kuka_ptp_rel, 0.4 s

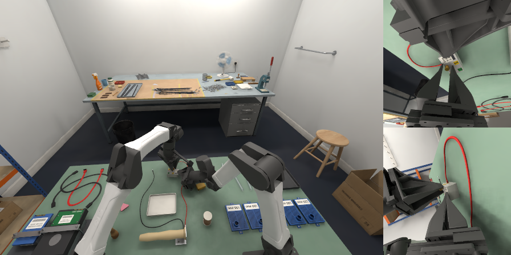R joints 32 26 133 -39 56 -108, 447 15 31, 32 85 -41, -14 -39 -91, 0. L joints 31 52 47 79 99 74, 463 44 38, 11 12 -99, -69 72 1, 19. Camera -72 -7 664, 82 -7 -56, -8 -100 0

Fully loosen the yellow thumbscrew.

L: PTP_REL {A1 0.26, A2 0.55, A3 -2.65, A4 -1.81, A5 -1.89, A6 -22.47}
L: GRIP(18.8)
